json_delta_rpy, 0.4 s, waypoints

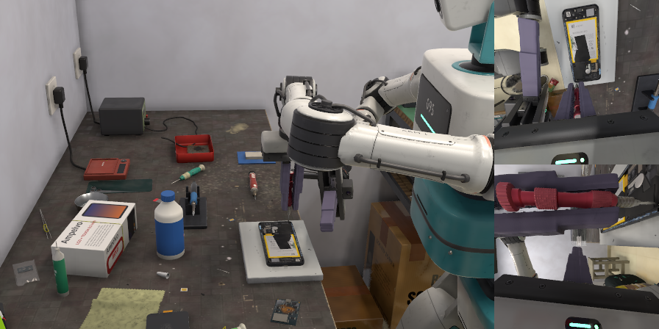R 311 -11 86, 15 99 -5, -16 -3 -99, 0. L 380 -124 72, 2 -13 -99, 99 13 0, 11. Base. Camera 432 973 646, 3 -91 -41, -100 -4 1

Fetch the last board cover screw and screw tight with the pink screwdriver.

{"right": {"position": {"x": 0.0, "y": -0.1, "z": 0.0}, "rotation": {"roll": -0.1, "pitch": 0.1, "yaw": 0.0}}, "left": {"position": {"x": 2.4, "y": -0.6, "z": -3.0}, "rotation": {"roll": -0.1, "pitch": 0.1, "yaw": -54.1}, "grip": 0.00}}
